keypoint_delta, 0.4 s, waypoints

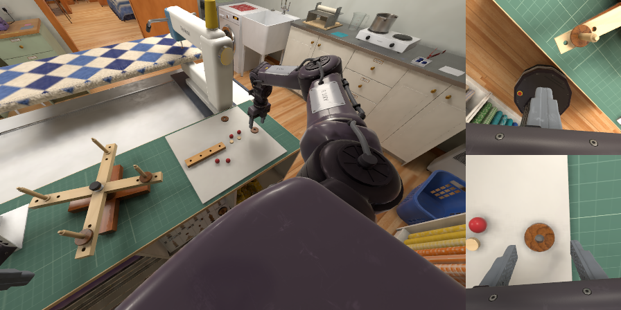R 133 597 644, 0 100 0, 84 0 54, 69. L -419 394 -19, 0 100 0, 27 0 96, 0. Base. Head -44 54. Camera 658, 0 81 58, 100 0 0

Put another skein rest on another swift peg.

R494537498 L500500500 B500500500
